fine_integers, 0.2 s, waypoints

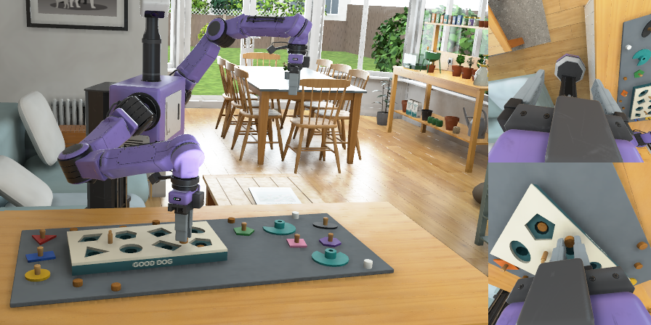R 331 -615 85, 0 0 -100, -11 -99 0, 19. L 531 91 367, 0 0 -100, 0 -100 0, 94. Base. Camera 671 -1970 658, -14 95 -26, 99 16 5
33070,-61494,8548,31322,-1799,-14,1932,53094,9145,36724,-31408,-2,12,9400,0,0,0

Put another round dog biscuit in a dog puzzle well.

33076,-61464,8566,31373,-1637,5,1591,53092,9168,36732,-31421,-15,-3,9400,15,-1,-2750
